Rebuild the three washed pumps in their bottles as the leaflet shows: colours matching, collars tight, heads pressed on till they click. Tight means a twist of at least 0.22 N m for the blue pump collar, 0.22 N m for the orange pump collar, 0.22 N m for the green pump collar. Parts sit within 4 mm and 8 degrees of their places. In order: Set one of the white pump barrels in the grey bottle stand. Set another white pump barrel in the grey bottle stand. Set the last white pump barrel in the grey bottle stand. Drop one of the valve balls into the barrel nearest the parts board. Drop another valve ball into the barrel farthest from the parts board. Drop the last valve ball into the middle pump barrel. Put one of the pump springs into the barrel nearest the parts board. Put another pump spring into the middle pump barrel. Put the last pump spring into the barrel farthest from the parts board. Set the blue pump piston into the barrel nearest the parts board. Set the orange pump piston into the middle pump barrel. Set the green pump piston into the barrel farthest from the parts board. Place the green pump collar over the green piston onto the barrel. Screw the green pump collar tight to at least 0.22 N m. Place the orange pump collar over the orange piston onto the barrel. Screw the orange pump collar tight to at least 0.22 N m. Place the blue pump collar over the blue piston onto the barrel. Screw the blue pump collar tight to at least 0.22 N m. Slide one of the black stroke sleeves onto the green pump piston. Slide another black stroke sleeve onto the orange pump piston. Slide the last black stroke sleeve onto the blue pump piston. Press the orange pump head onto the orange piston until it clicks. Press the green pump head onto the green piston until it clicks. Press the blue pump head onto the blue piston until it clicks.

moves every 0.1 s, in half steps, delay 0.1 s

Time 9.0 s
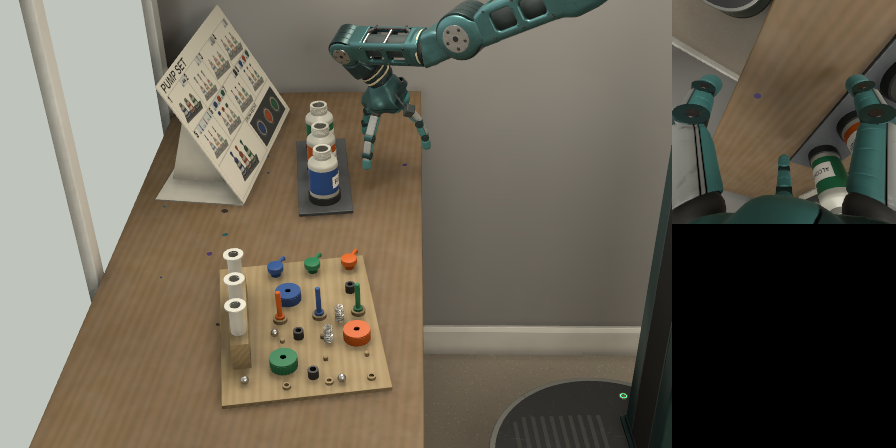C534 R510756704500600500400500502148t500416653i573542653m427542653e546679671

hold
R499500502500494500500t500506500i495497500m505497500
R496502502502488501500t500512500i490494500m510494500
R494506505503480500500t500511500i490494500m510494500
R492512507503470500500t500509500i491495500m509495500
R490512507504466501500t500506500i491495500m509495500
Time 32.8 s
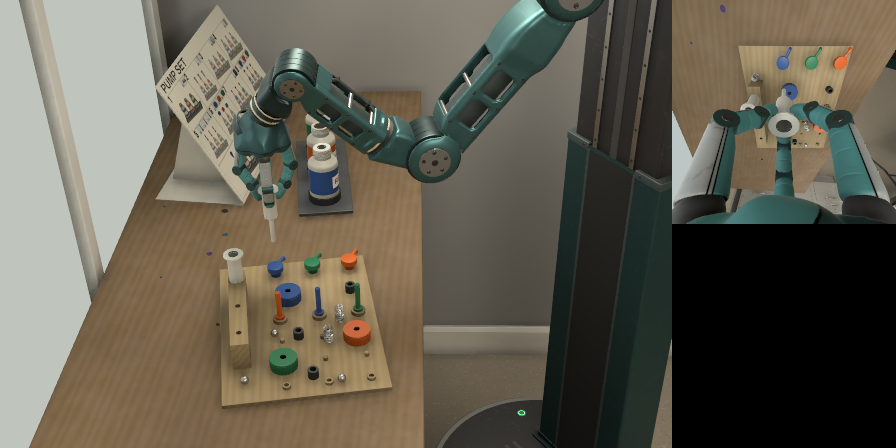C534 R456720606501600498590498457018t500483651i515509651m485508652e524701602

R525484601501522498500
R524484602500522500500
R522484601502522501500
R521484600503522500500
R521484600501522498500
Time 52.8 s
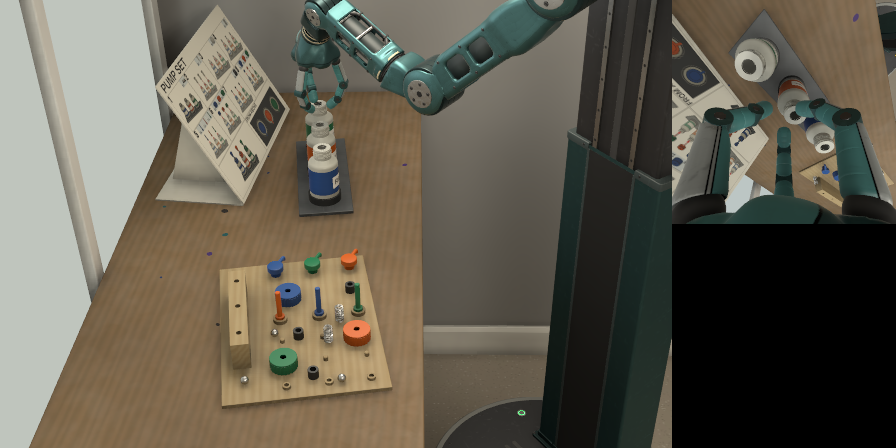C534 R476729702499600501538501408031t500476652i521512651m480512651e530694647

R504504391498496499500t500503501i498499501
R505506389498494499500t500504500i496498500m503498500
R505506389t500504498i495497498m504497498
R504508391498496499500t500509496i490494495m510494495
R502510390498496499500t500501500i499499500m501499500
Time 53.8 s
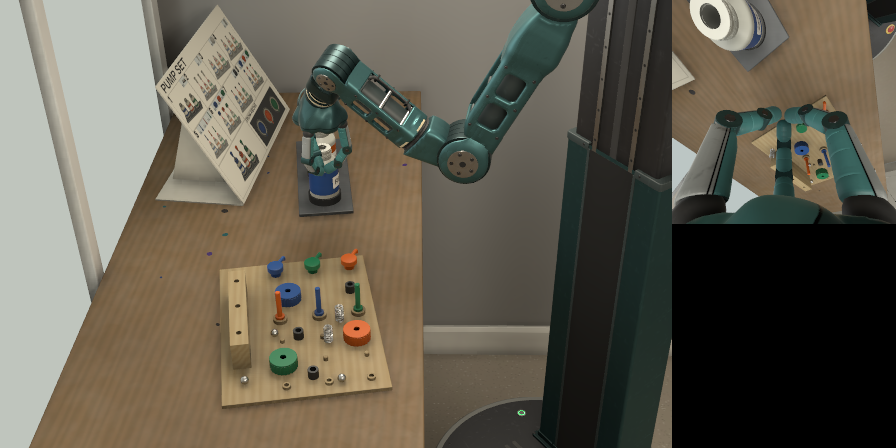C534 R478733642499600501546501411010t500485650i511506650m489506650e540711616

R504516394
R504516394498496499500
R504516394498496499500
R504516394498496499500
R503518392497496500500
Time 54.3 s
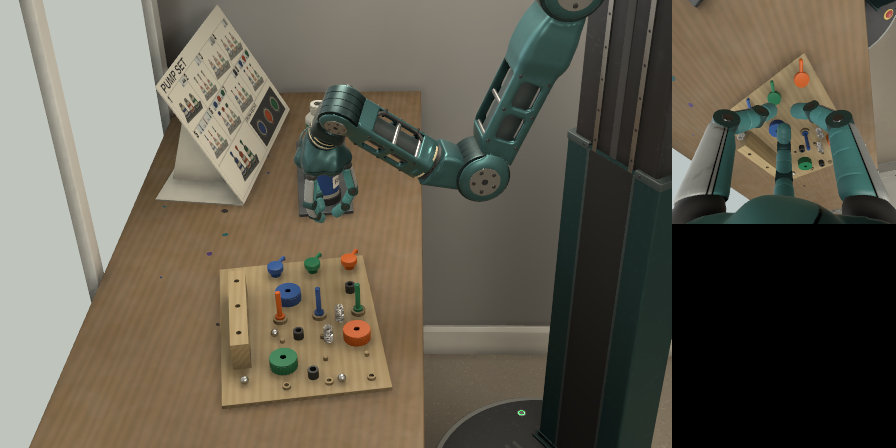C534 R479738609499600501550501413020t500481653i516509652m484509652e545713603

R504518394497496500500
R505518392498496499500
R505516392498496499500
R504516394
R506516395500498500500
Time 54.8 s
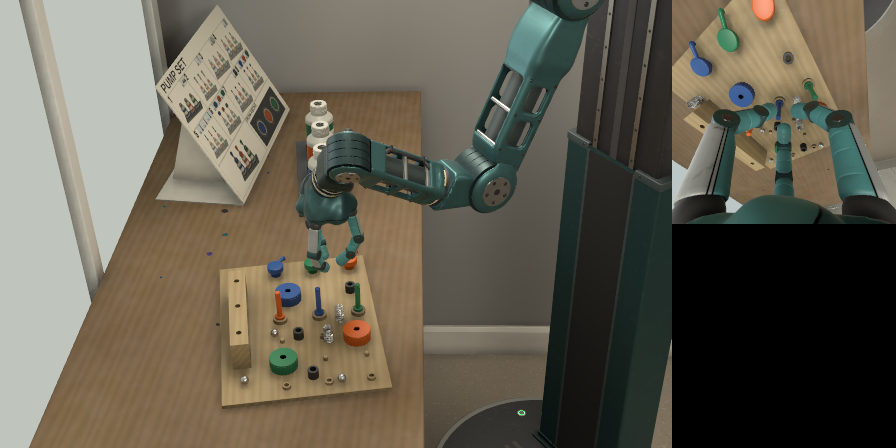C534 R480742582499600500553501415020t500481653i516509652m484509652e545712595

R507514393
R507514393498498499500
R509516394
R509520394
R508524402
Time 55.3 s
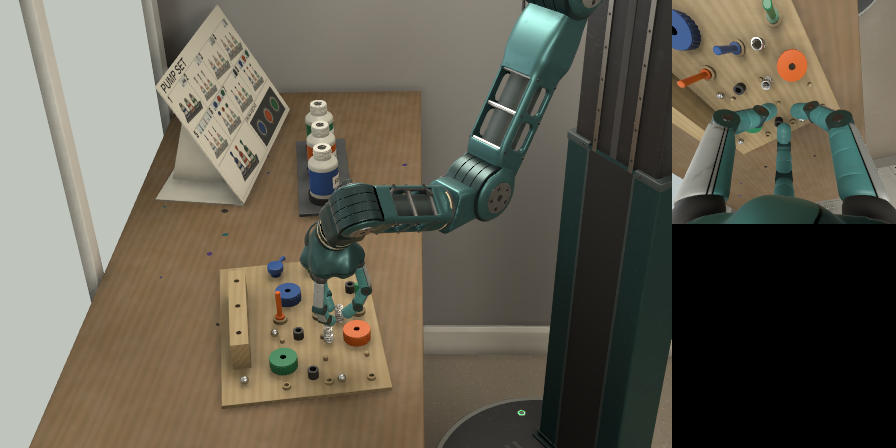C534 R483748550500600501554501416020t500481653i516509652m484509652e540705577

R507526430
R504526461
R500518480
R500508493498498499500
R500504497
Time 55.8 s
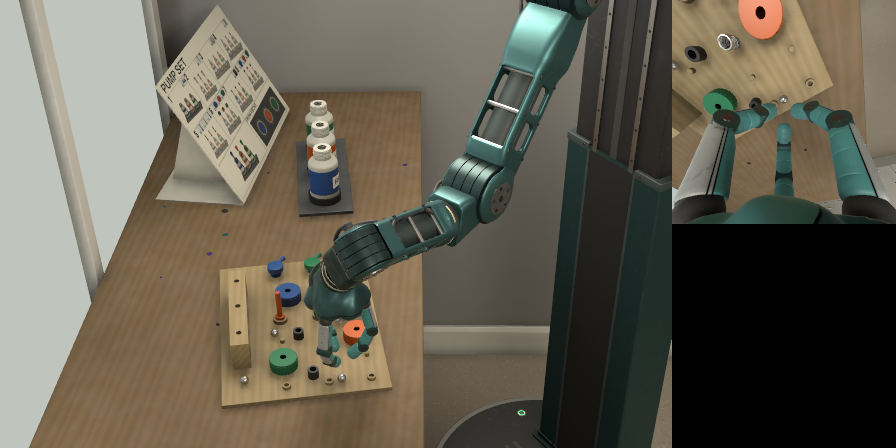C534 R484753539500600500554500416020t500481653i516509652m484509652e539701571

hold
hold
R500498500
hold
hold
hold
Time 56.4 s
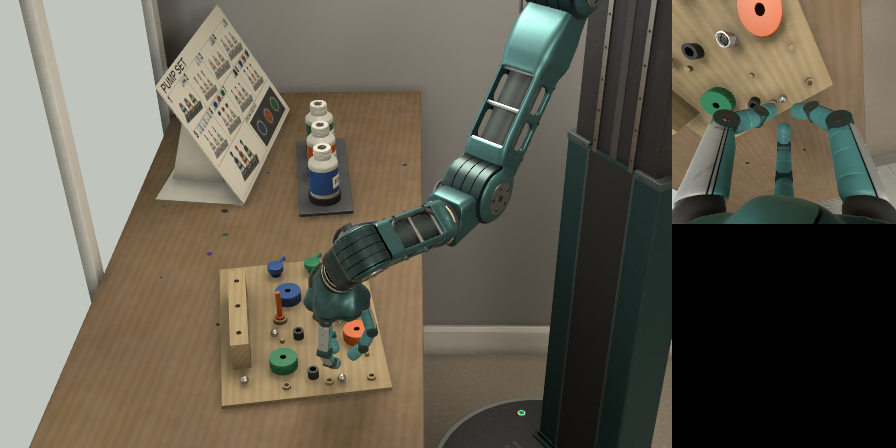C534 R484753539500600500555500416020t500481653i516509652m484509652e539701571

R499518502500496500500
R500536503500490500500
R500542503500490500500
R500540503500494500500
R499532502
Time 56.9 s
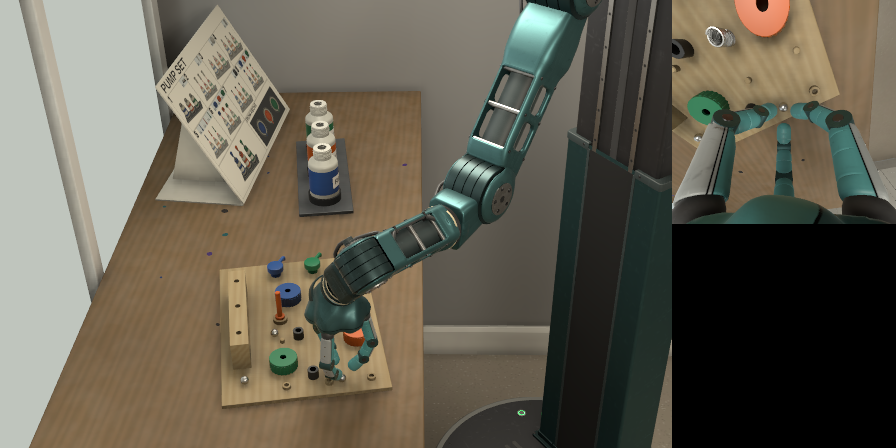C534 R484761539500600500559500420020t500481653i516509652m484509652e540702572

R500524500
R500516500
R500510500
R500506500
R500504500500498500500
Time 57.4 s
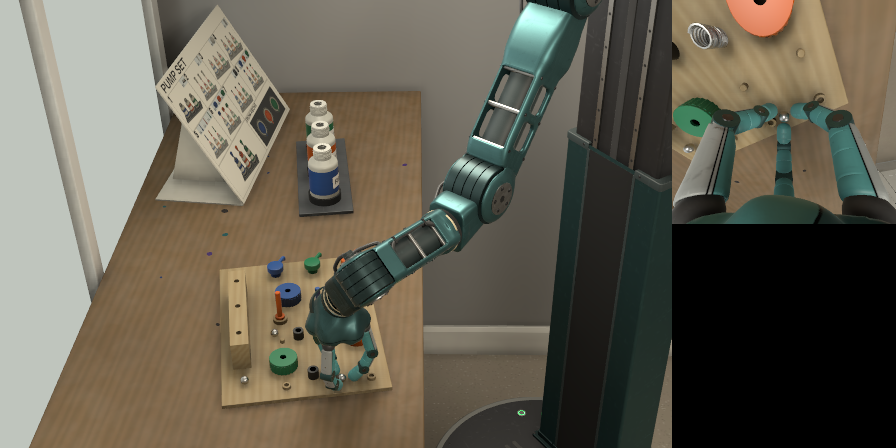C534 R483765539500600500560500420020t500482652i516509652m484509652e540702572

hold
R501504498500500500500t500502500i498499500m502499500
Rt500505500i496498500m504498500
R500504500
Rt500505500i496498500m504498500
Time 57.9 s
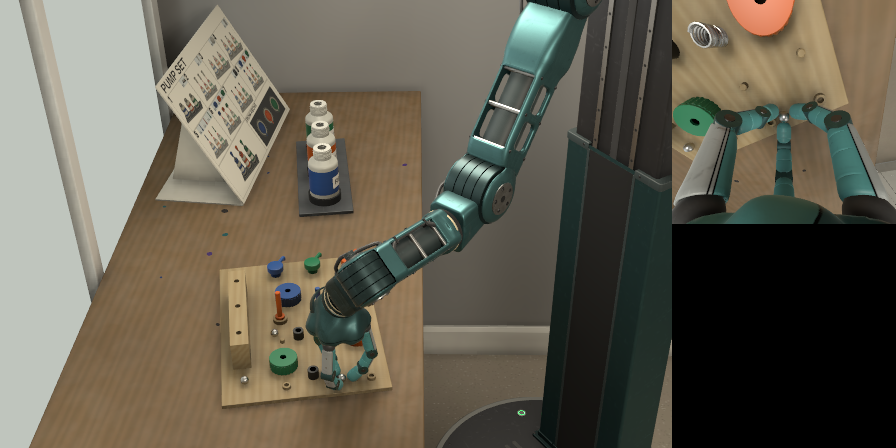C534 R483765539500600500560500420013t500486652i513508652m487508652e540703572

Rt500505500i496498500m504498500
Rt500501500i499500500m501500500
Rt500504497i493496496m507496496
Rt500509494i487493492m513493492
Rt500512493i484491490m516491490
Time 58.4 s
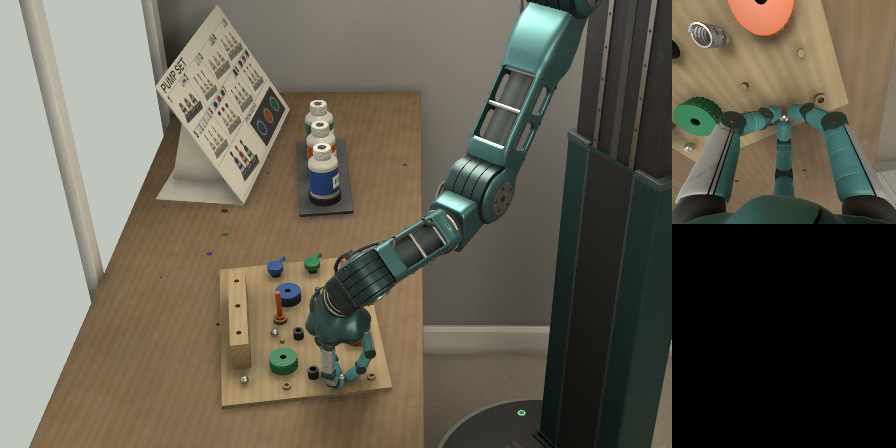C534 R483766539500600500560500420010t500487652i512507652m488507652e540703572

hold
hold
R500482513
R500460530
R498448560
R499450589500502500500
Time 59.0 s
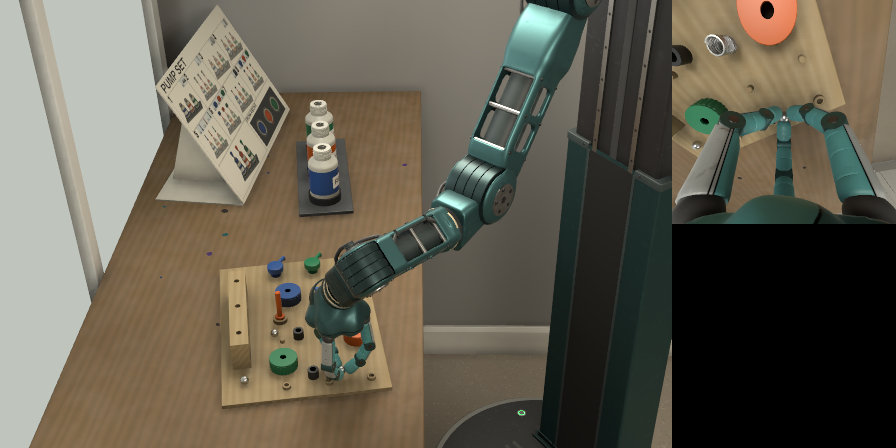C534 R483760544500600500560500420008t500488651i511506651m489506652e542706577

R499458602
R497464605
R495466604501502498500
R495468604
R495470604502502501500
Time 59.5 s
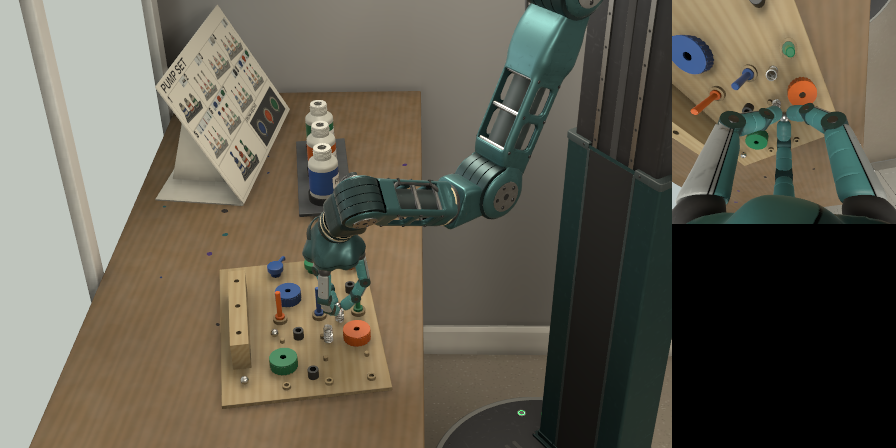C534 R482749572500600499559499419008t500488651i511506651m489506652e547712592

R494472605
R494472605
R494474605503502500500
R494474605
R494472605
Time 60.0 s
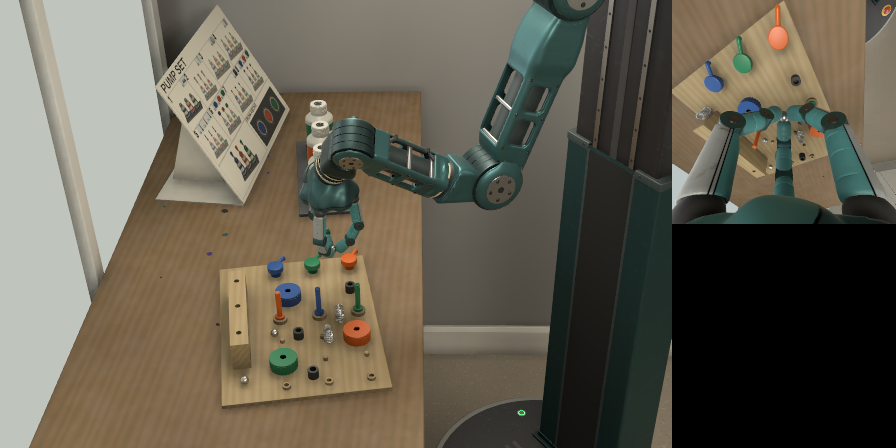C534 R481741601500600500558500418008t500488651i511506651m489506652e548714602

R494472605500502500500
R494474605
R494474605
R493474607503502500500
R493474607
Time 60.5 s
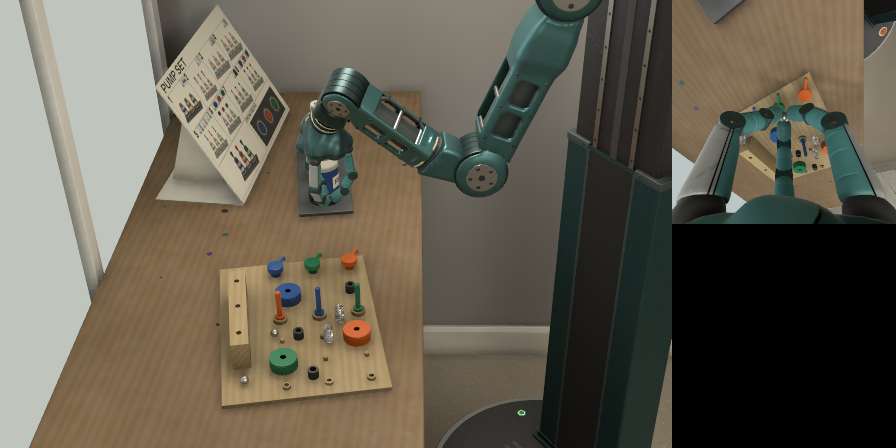C534 R479734630500600499557500418008t500488651i511506651m489506652e543713612

R494474605502502501500
R494474605
R494476605500502500500
R493478607
R493486600
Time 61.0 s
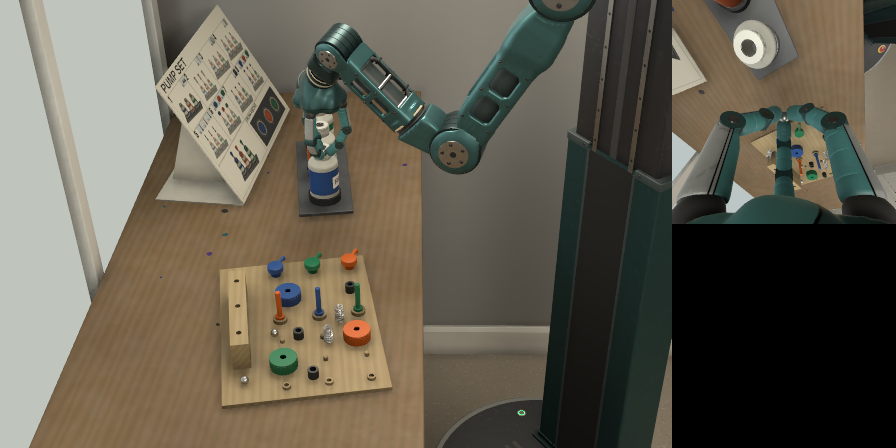C534 R478727660500600499555499417008t500488651i511506651m489506652e536707626

R495500574502502501500
R498512543
R500512520
R500508510
hold
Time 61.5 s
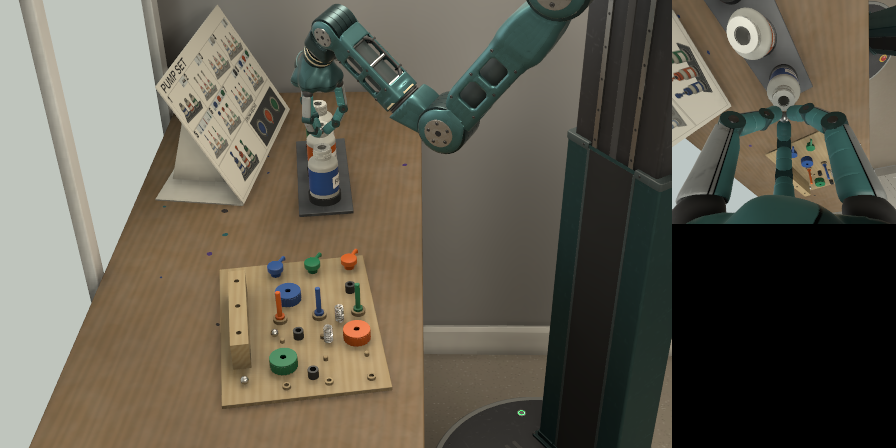C534 R477728674500600500554500416008t500488651i511506651m489506652e535705632

hold
hold
hold
hold
R501514498
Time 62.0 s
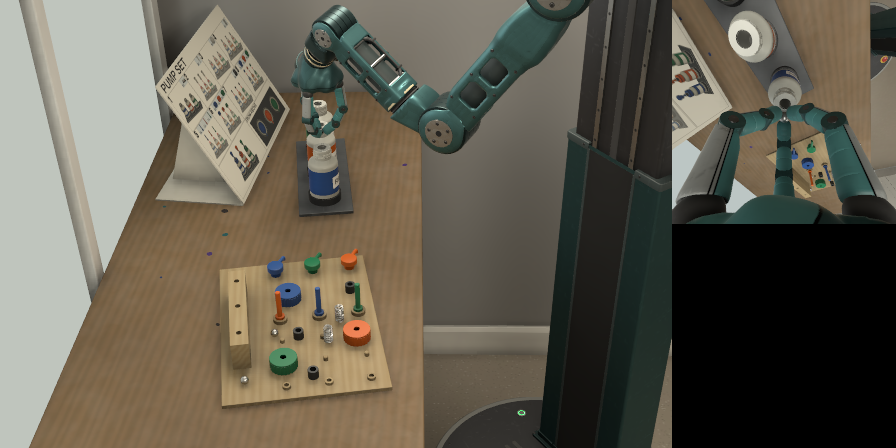C534 R477728675500600500554500416008t500488651i511506651m489506652e535705632

R502528497
R502528497
R498520499
R500516500
R500512500
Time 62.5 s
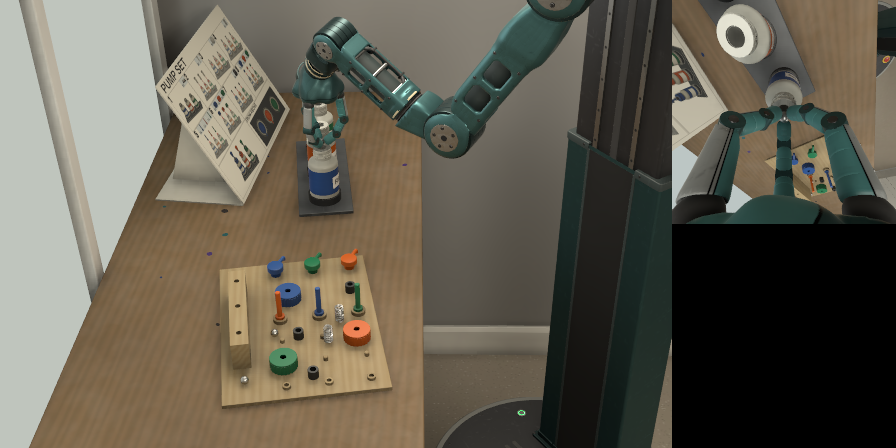C534 R477734675500600500554500416008t500488651i511506651m489506652e537707630

hold
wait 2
Rt500505498i492496496m508496496
Rt500499500i499500500m501500500
Ri501500500m499500500
Rt500499500i501501500m499501500
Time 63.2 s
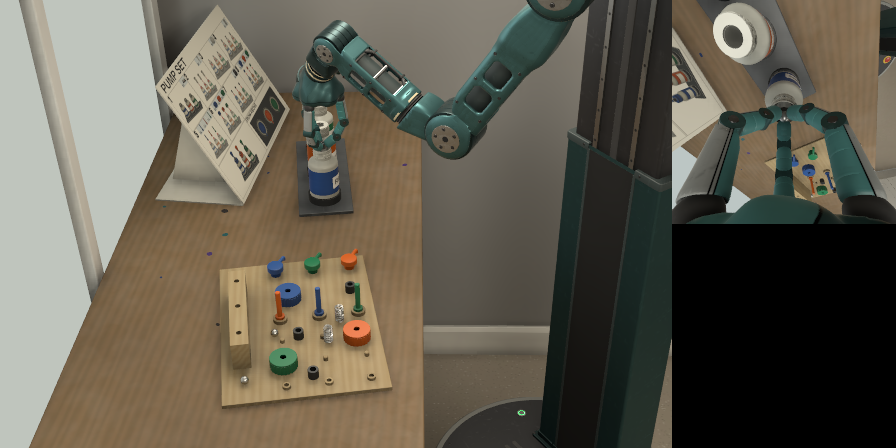C534 R477735675500600500554500416010t500487652i512507652m489507652e538707630

Rt500498499i502501499m498501499
hold
Rt500498500
Rt500498501i502501501m498501501
Rt500498501m498501501
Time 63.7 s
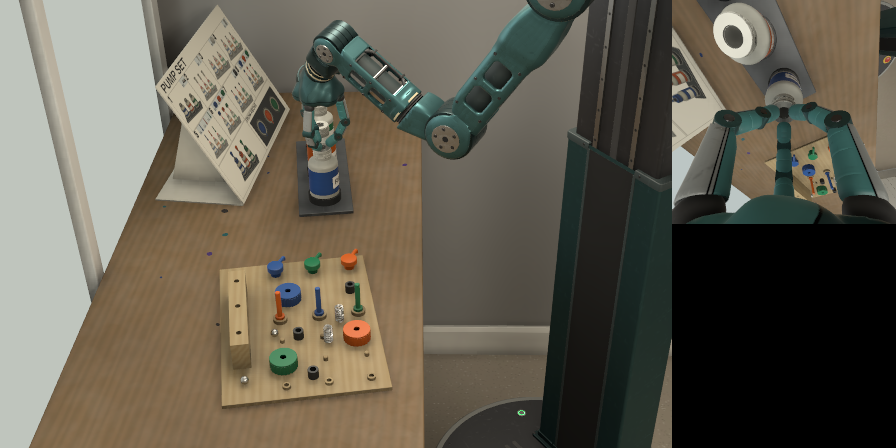C534 R477735675500600500554500416015t500484651i514508651m486508651e538707630

Rt500498501i502501501
hold
hold
Rt500499500
R499490494
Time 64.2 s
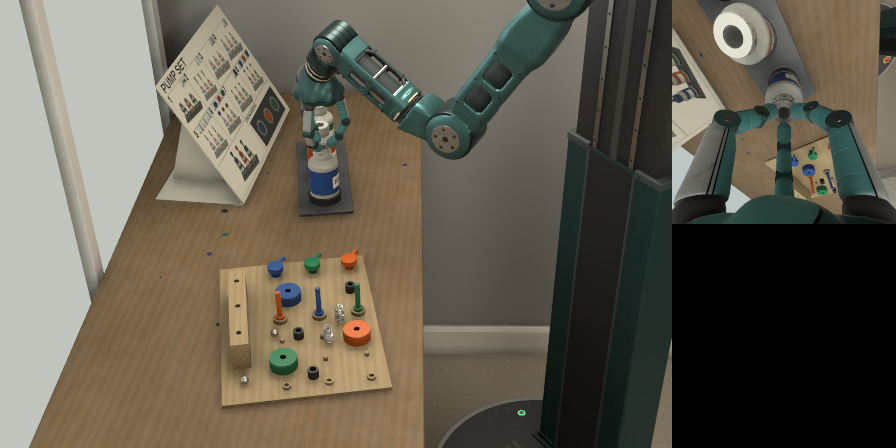C534 R477735675500600500554500416019t500482652i516509652m485509652e538707630

R498470483
R492464457500496500500
R484476421500494500500
R481494399500494500500
R478502392499494502500
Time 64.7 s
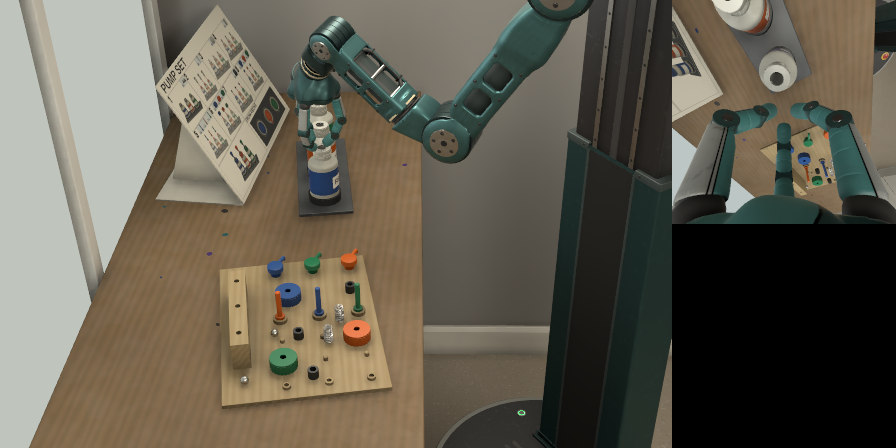C534 R474729659499600500557501418020t500482652i516509652m485509652e536708624

R480506393499492502500
R480508393499492502500
R479508395499494502500
R480508396499494502500
R480508396499492502500
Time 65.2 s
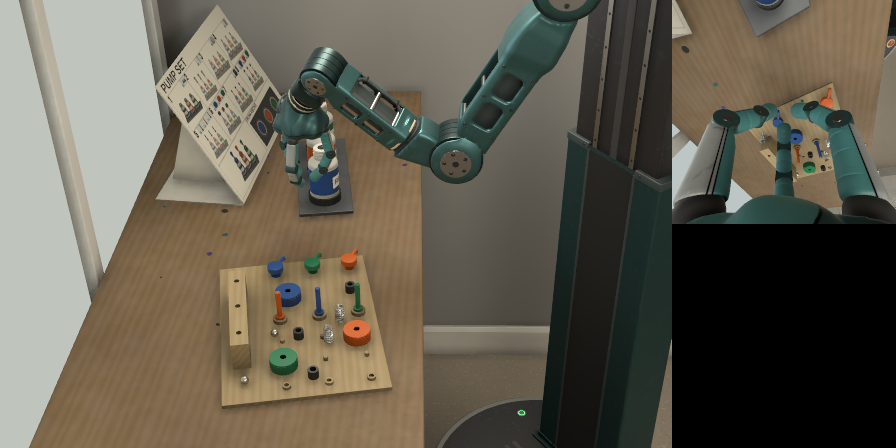C534 R469731633498600500562502422020t500482652i516509652m485509652e536709614

R479508395499492502500
R479510395499492502500
R480510396499492502500
R480512396499494502500
R479514395499494502500
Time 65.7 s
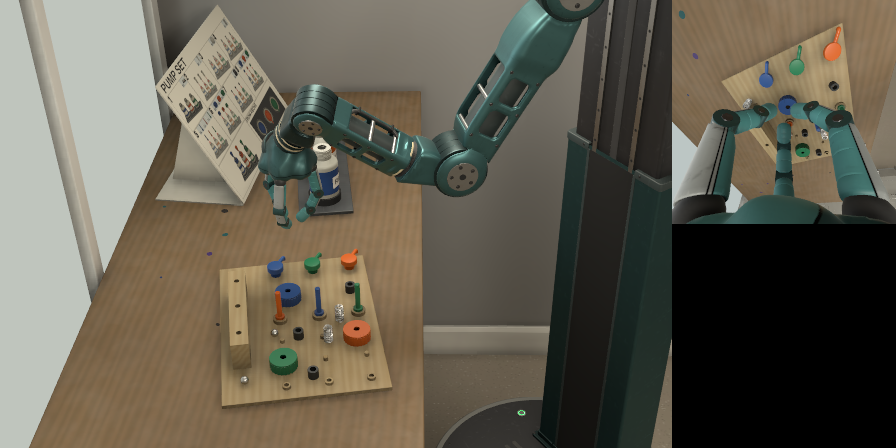C534 R462734600496600500568503427020t500482652i516509652m485509652e534708599

R479522397498492503500
R479532400498490503500
R482546407498490503500
R482558414498492503500
R486560438498494503500
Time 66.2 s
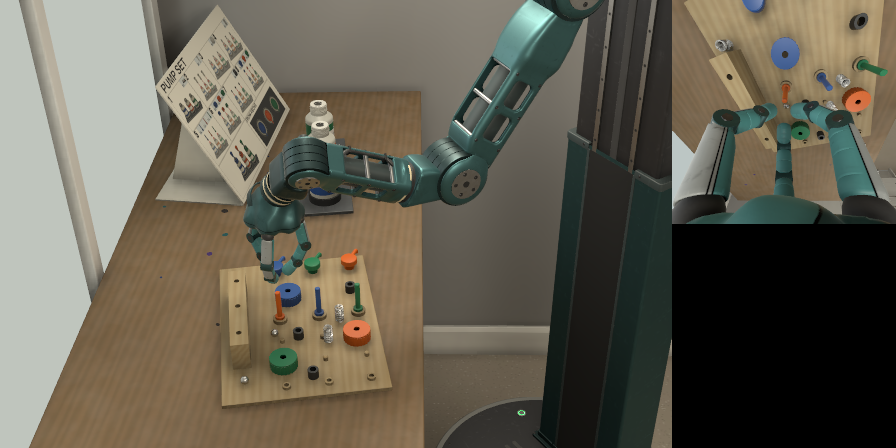C534 R457743576494600499573503432020t500482652i516509652m485509652e532705590

R492548464498496503500
R496534485
R498520496499498502500
R498508499
hold
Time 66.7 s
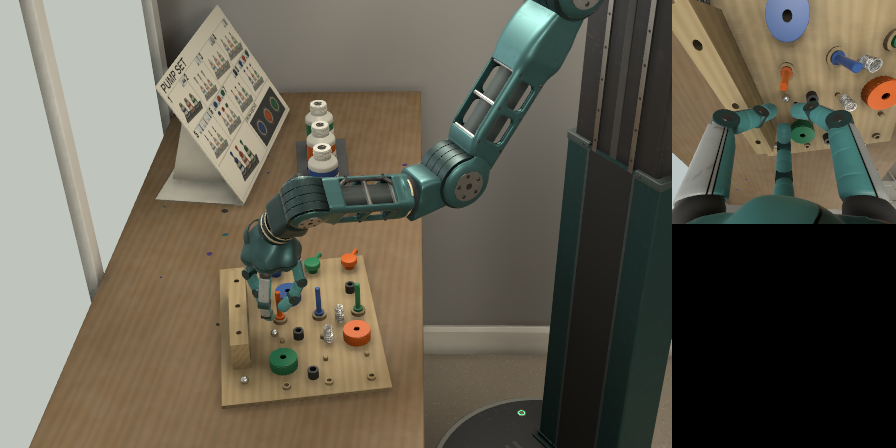C534 R456753568493600498575504434020t500482652i516509652m485509652e532704587

R500500500
hold
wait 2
R502516501
R502534501
R503542500
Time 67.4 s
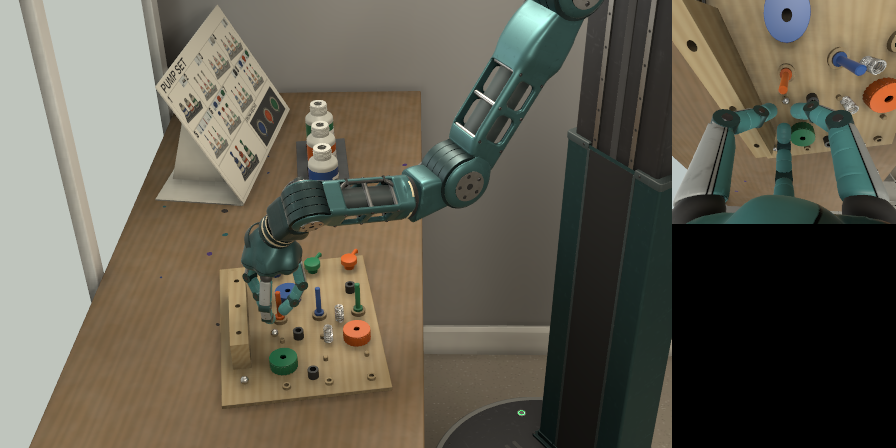C534 R456757569493600497575504434020t500482652i516509652m485509652e533705587

R501540498
R500532500
R500522500
R500516500
R500512500
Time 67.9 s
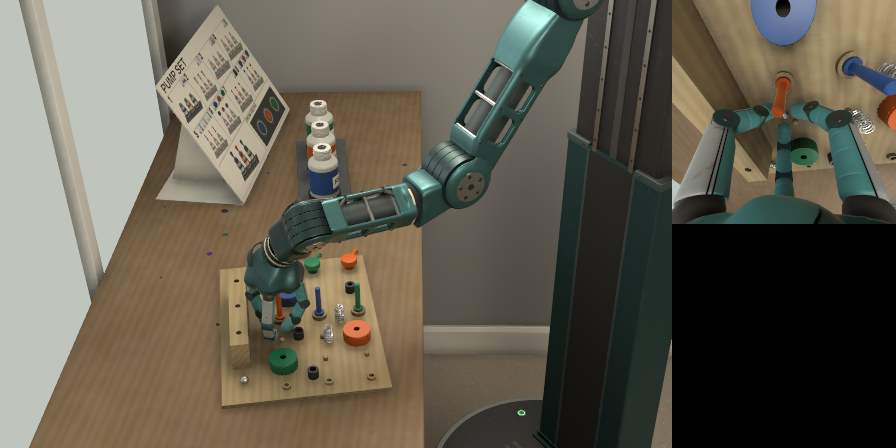C534 R456765568493600497575504434020t500482652i516509652m485509652e533705587

R500506500
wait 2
Rt500502500i499499500m502499500
Rt500505500i497498500m504498500
hold
Rt500505500i497498501m504498500
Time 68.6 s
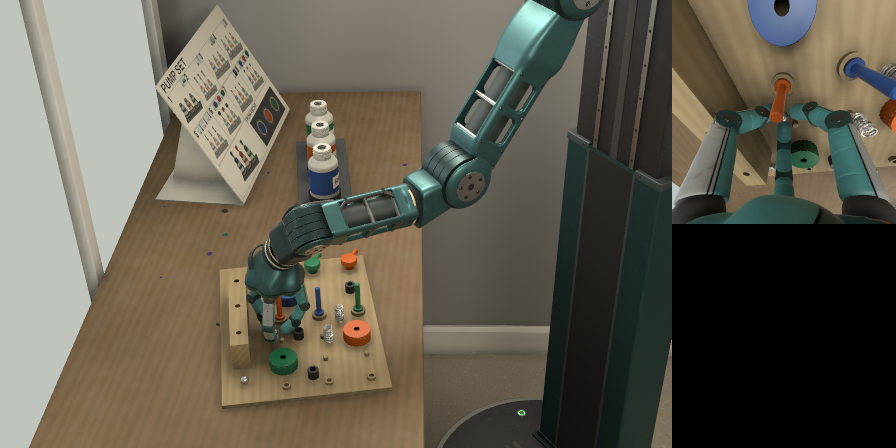C534 R456765568492600497575504434013t500485652i513508652m487507652e533705587

Rt500499500i497498501m500500501
Rt500499500i497498501m499500500
Ri496498500
Rt500503499i498499499m505497498
Rt500508496i492496495m511493494
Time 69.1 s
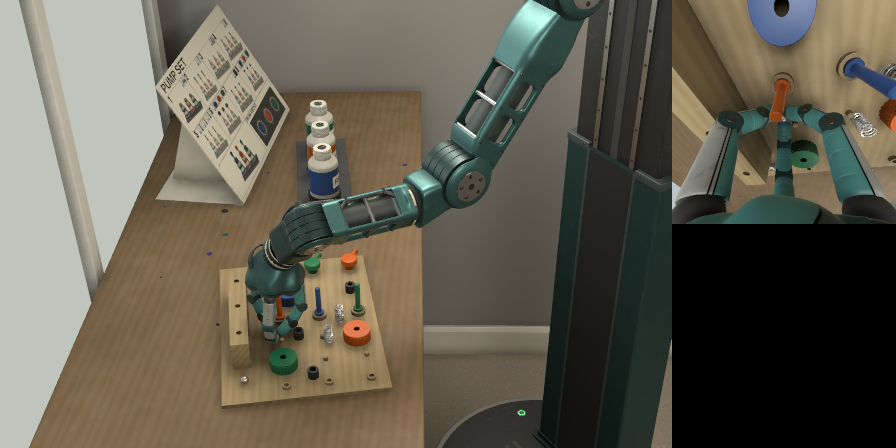C534 R456765569492600497575504434012t500485653i510506652m486508653e533705587

Rt500513494i487493491m517490491
Rt500513493i485492490m517490489
Ri486492491m517490490
Ri487492492
hold
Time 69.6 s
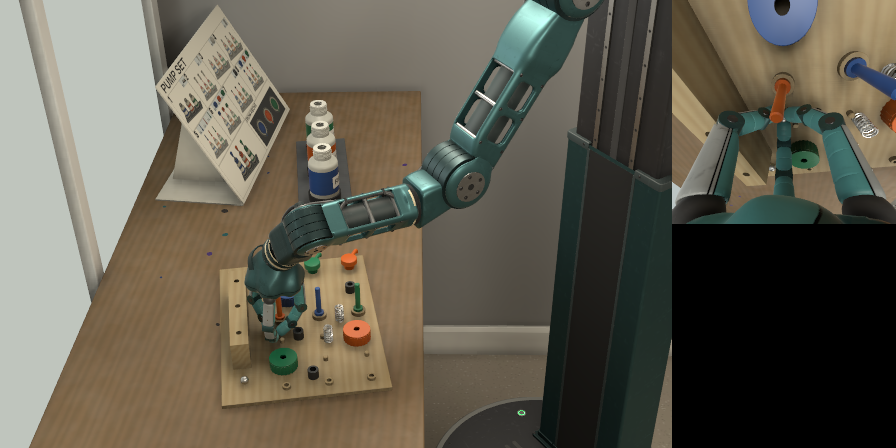C534 R456766568492600497575504434008t500487652i508505651m489507652e533705587

hold
R499474502500502500500
R496446505501504498500
R492418511501508498500
R490402520500510497500
R493404537500514497500
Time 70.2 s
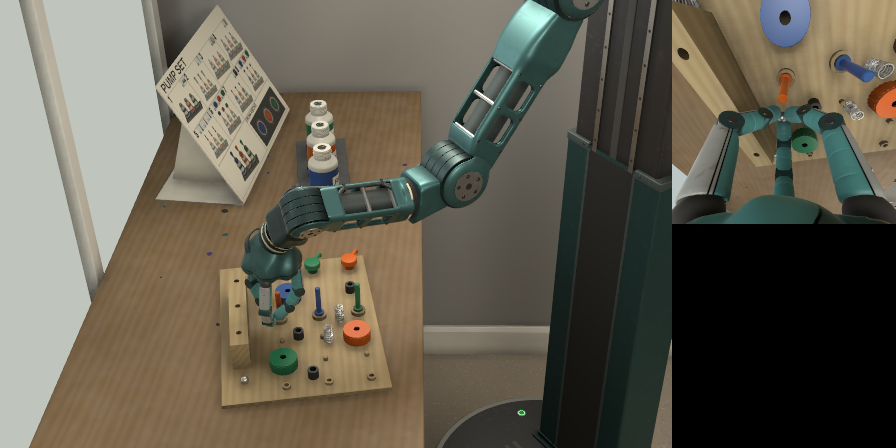C534 R455755570493600498573504432008t500487652i508505651m489507652e532704587

R495414554500514497500
R501432576501512496500
R508452593501512496500
R512470601501512498500
R513480604501510498500
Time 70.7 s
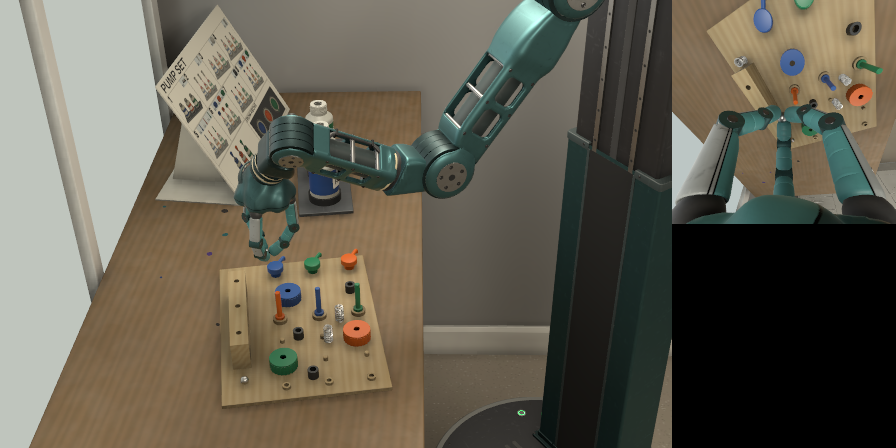C534 R455733590495600498563502423007t500487652i508505651m489507652e527703595

R514486605501508498500
R516490606501506498500
R516490606501508498500
R514490605501508498500
R516490606501508498500
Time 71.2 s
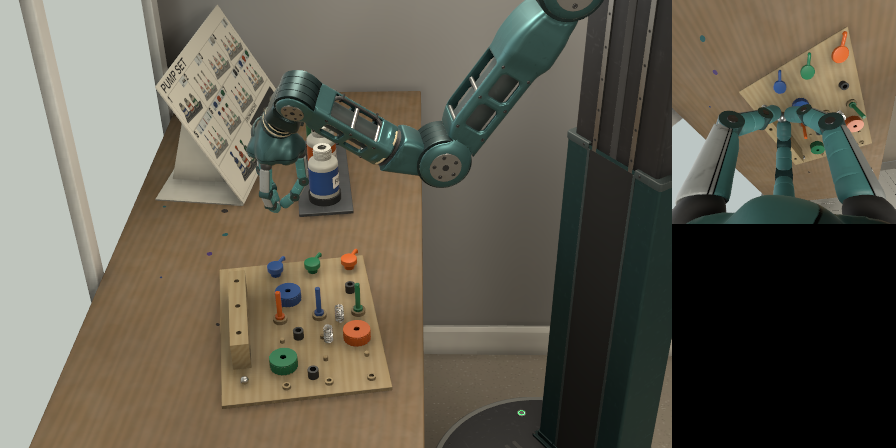C534 R459730616496600499558501418007t500487652i508505651m489507652e529705605

R516492606501508498500
R516492606501508498500
R516492606501506498500
R514492605501506498500
R516492606501508498500
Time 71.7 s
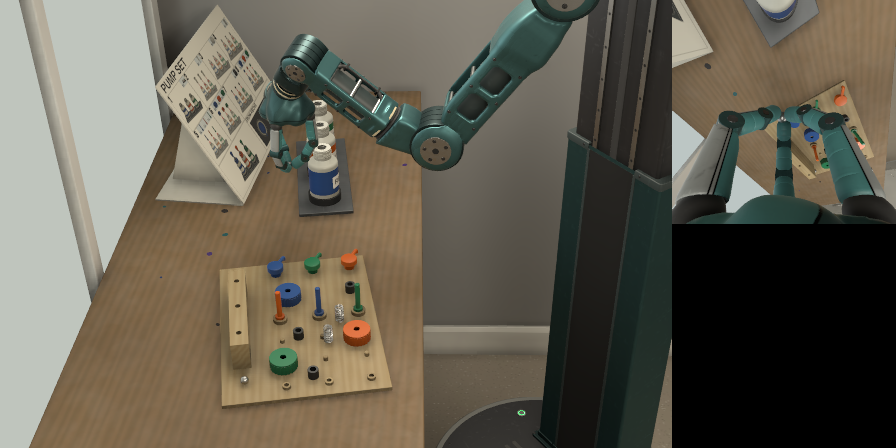C534 R464727648498600499552500414007t500487652i508505651m489507652e528704621

R516494606502508501500
R516494606502508501500i488492492
R516494606501508498500
R516494606501506498500
R517494605500506500500
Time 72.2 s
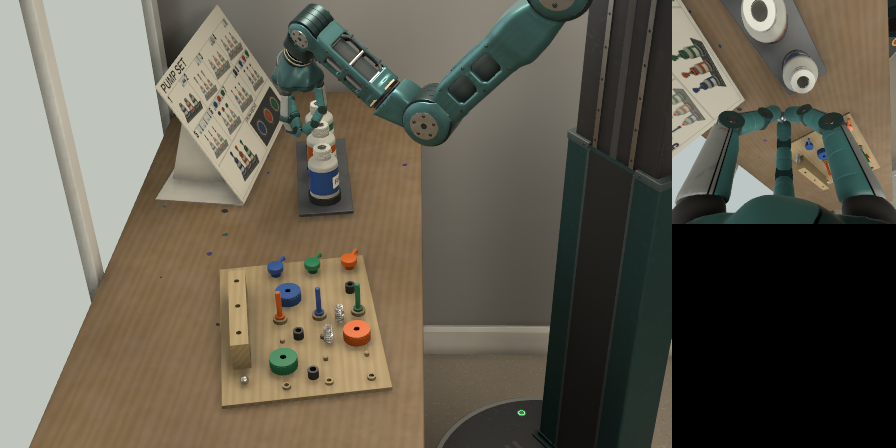C534 R468726675499600500546500411007t500487652i508505651m489507652e528700633

R516494606500508500500
R516494606503508500500
R517496605503506500500
R517500605501506498500
R515506601500508500500i488492493m518491489
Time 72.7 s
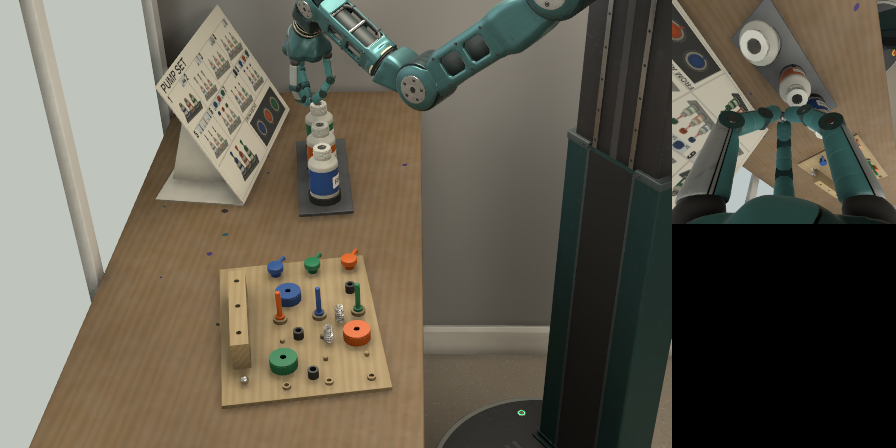C534 R473724708500600500539500408007t500487652i508505651m489507652e526688652

R509514572502506501500
R506518542
R503514520i488492492m518491489
R501508508502502501500i488492492m518491489
Ri488492492m518491489
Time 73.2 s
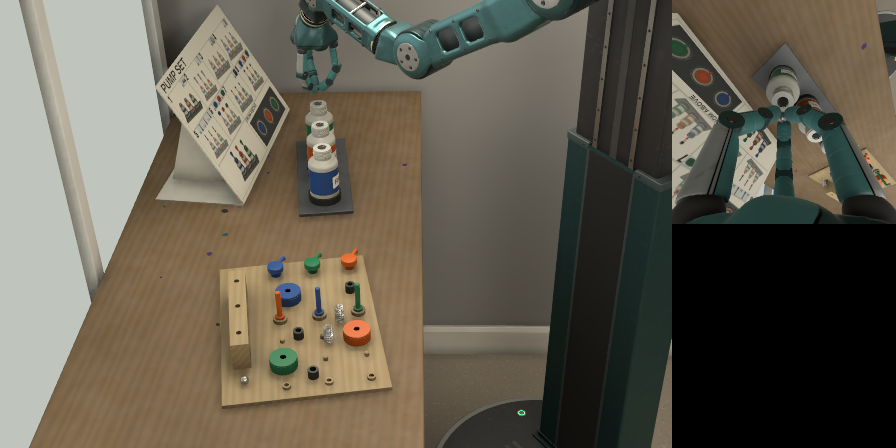C534 R475728722500600500536500407007t500487652i508505651m489507652e526682659

Ri489492492m518491489
Ri489492492m518491489
Ri489492492m518491489
Ri489492493m518491489
Ri489492493m518491489
